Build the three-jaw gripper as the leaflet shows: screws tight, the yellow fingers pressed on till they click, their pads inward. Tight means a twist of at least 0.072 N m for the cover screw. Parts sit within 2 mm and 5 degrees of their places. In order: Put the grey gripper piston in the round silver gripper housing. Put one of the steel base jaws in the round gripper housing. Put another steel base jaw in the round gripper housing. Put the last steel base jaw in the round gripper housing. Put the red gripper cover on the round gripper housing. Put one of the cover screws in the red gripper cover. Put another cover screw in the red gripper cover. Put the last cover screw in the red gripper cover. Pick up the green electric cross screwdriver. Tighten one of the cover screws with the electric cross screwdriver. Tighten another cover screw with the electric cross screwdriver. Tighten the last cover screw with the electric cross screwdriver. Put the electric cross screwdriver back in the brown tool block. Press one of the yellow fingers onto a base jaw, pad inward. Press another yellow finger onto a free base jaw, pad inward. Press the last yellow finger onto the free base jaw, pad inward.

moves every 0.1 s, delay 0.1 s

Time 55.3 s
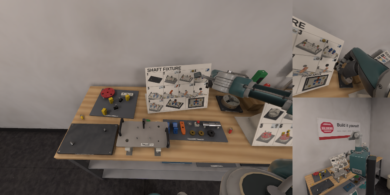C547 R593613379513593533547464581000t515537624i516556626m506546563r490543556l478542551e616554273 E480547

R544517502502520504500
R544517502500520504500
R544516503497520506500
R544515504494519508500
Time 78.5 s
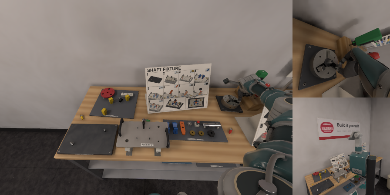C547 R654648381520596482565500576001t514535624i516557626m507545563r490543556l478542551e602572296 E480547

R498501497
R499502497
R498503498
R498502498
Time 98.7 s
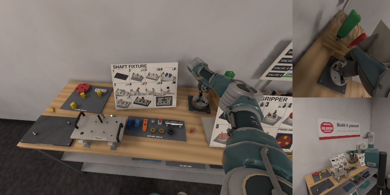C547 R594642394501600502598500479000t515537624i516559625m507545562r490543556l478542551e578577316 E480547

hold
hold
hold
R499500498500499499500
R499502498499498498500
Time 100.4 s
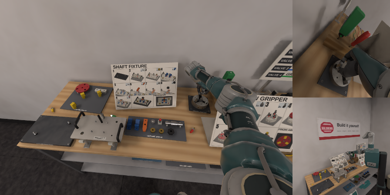C547 R594646394504600500598496482000t515537624i516559625m507545562r490543556l478542551e575579317 E480547

hold
R499499498
R499497498
R500496498
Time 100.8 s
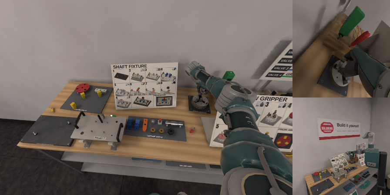C547 R594646394504600500598496482000t515537625i516560625m507545562r490543556l478542551e575579317 E480547

R499495498
R499495498
R499495498t502511496
hold
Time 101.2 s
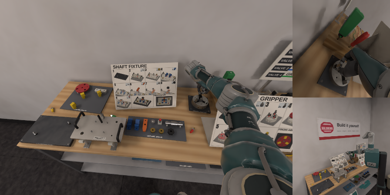C547 R593645394504600500598496482000t515537625i516559625m507545562r490543556l478542551e576579317 E480547

hold
hold
R499500498499500499500
R499501498498500498500
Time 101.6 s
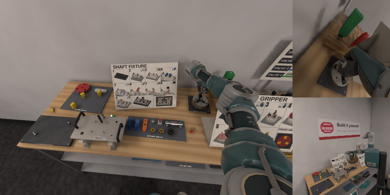C547 R594645394504600500598496482000t515537624i516560625m507545562r490543556l478542551e576578317 E480547

R499500498498500498500
R499500498498500498500
hold
R500500498499500499500
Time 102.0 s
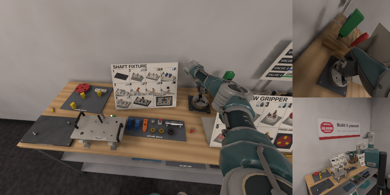C547 R594646394506600497598493482000t515537624i516560625m507545562r490543556l478542551e573579318 E480547

R500500498
R499501498
R499501497
R499501497
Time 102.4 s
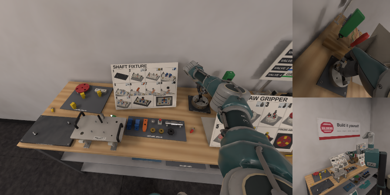C547 R594646394507600496598492482000t515538624i516560625m507545562r490543556l478542551e572579319 E480547

R499502497
hold
R500502498
hold
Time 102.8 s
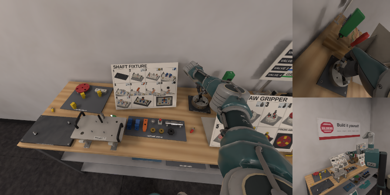C547 R594647395507600496598492482000t515537624i516559625m507545562r490543556l478542551e571579319 E480547

hold
R500500497
R500498497
R500497497
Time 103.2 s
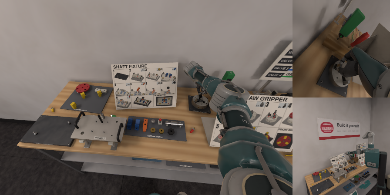C547 R594646395507600496598492482000t515537624i516559625m507545562r490543556l478542551e571579319 E480547

R499496497
R499496497
R499496498t503511496
hold
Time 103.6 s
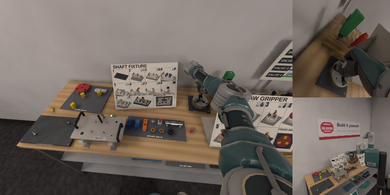C547 R594646394507600496598492482000t515537624i516559625m507545562r490543556l478542551e572579318 E480547

hold
hold
R498498497500499501500e499496501
R498498497500497502500
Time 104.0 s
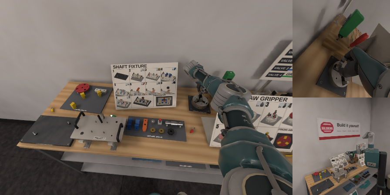C547 R594645394507600496598493482000t517537624i516560625m507545562r490543556l478542551e572579319 E480547

R499498497501497501500
R499499497501498501500
Rt500510497i501489496
R499499498500499501500
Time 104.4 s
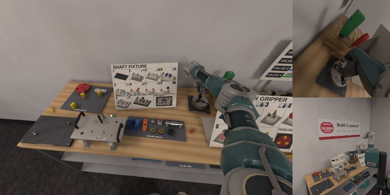C547 R593646394505600497599495485000t517537624i516559625m507545562r490543556l478542551e575578317 E480547

hold
R499500497
R499501497
R499501498
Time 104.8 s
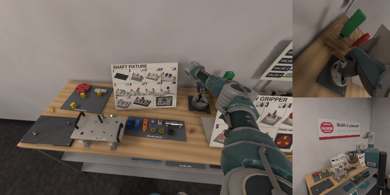C547 R593646394504600497599495486000t516537624i516559625m507545562r490543556l478542551e575578317 E480547

R499501498
R499501498
hold
hold
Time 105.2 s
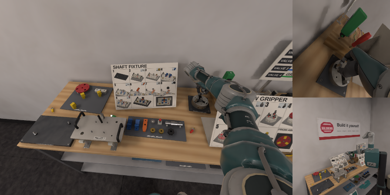C547 R593647394504600497599495486000t516537624i516559625m507545562r490543556l478542551e575578317 E480547

hold
R499500498
R499502498
R499503498
R499503498
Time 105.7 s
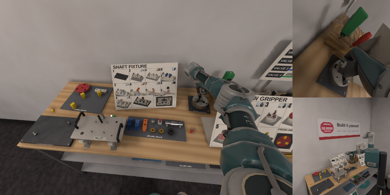C547 R593648394504600497599495486000t516537624i516559625m507545562r490543556l478542551e574579317 E480547

R499503498
R499502498
hold
R499499498t500508498i501492498
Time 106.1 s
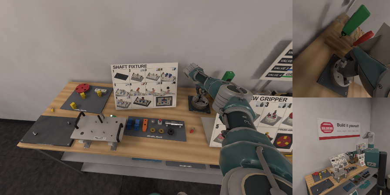C547 R593650394504600497599495486000t516537624i516559625m507545562r490543556l478542551e573580318 E480547

Rt500503499i500497499
Rt500499500i500501500
Rt500498500
Rt500498500i500501500
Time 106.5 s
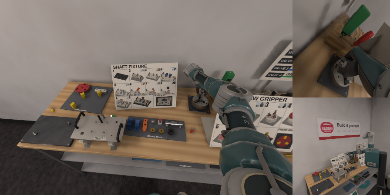C547 R593650394504600497599495486002t516536625i516561625m507545562r490543556l478542551e573580318 E480547

Rt500497500i500502500
Rt500493500i500506500m500500502r500499501l500499501
Rt500493500i500507500r500499502l501497503
Ri499505500m500499507r500498506l501497506
Ri499501500m500500506r500499504l501499504
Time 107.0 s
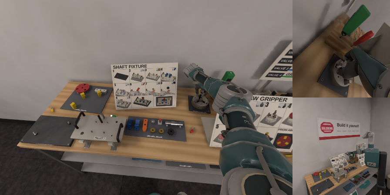C547 R593650394504600497599495486011t516530625i516566625m507545564r490542557l478541552e573580318 E480547

R499498497i500498500m500500506l500500502
R499492497t499499500i500498500r500498503l500500502
R499486497r500498503
R499479498m500500502r500499503
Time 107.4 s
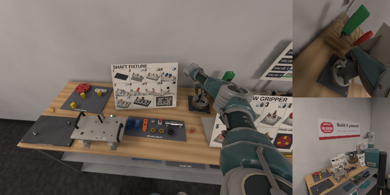C547 R593649394504600497599495486013t516528624i515567625m507544570r490541561l478539556e574579317 E480547

R499476498r500500502l501500502
R500477498m500500502
R499481498r500501502
R499488498m500500501l500500501
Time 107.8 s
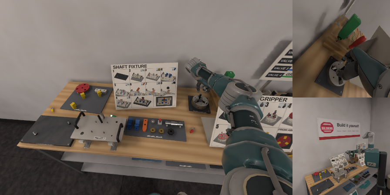C547 R593640394504600497599495486013t515527624i515567625m507544572r490539565l479539558e577576317 E480547

Rm500499501
hold
hold
Rt500499500i500502500m499500501
Rt500491502i500512502m499501510
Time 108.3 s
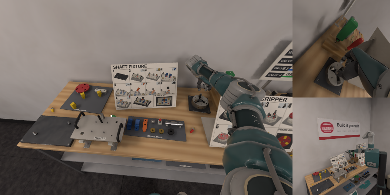C547 R593637394504600497599495486013t515527624i515566625m507543574r490540566l479539559e578575316 E480547

Rt500477502i502524502m498514535
Rt500468500i506532500m498537548
Rt500469497i505525498m499558540
Ri507517496m501545518
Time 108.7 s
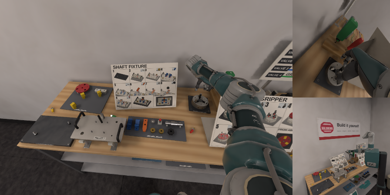C547 R593637394504600497599495486063t515502626i519595627m504564616r490540566l479539559e578575317 E480547

Ri504507498m502528502
Rm502512499
hold
hold
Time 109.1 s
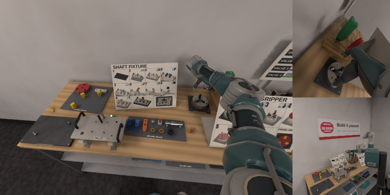C547 R593637394504600497599495486096t515488623i523605625m506604625r490540566l479539559e578575317 E480547

R499490498500498500500
R499481498501495500500
R500472497501493501500
R500467497501492502500
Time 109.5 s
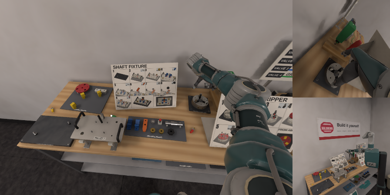C547 R593632394504600498599495491096t515488623i524605624m506606625r490540566l479539559e581573315 E480547

R500458497501490502500
R499451498502488502500e519478489
R499447497504486500500
R499446496506485498500
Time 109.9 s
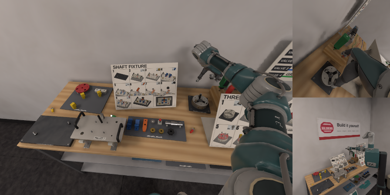C547 R593614394502600501600498506096t515488623i524605624m506606625r490540566l479539559e589566311 E480547

R499447496510485495500
R498449496514485493500
R498453495515485492500
R498458495514487492500
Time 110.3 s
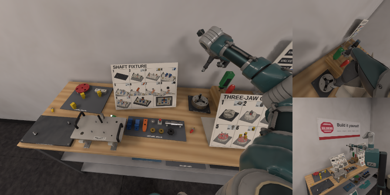C547 R593592393508598518595487527096t515488623i524605624m506606625r490540566l479539559e598560303 E480547

R498467497511490493500
R498475498508492495500
R499486498505495498500
hold
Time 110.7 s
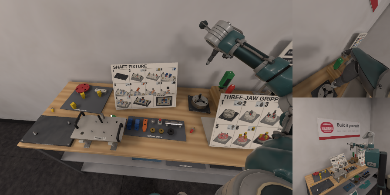C547 R593579393513593534589474538096t515488623i524605624m506606625r490540566l479539559e605557296 E480547

hold
hold
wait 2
B501501500
B502505500
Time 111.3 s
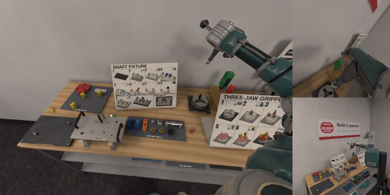C547 R593579393513593534589474538096t515488623i524605624m506606625r490540566l479539559e605557295 E480547

B505511500
B508517500
R496498499500500499500 B511523500
B513528501
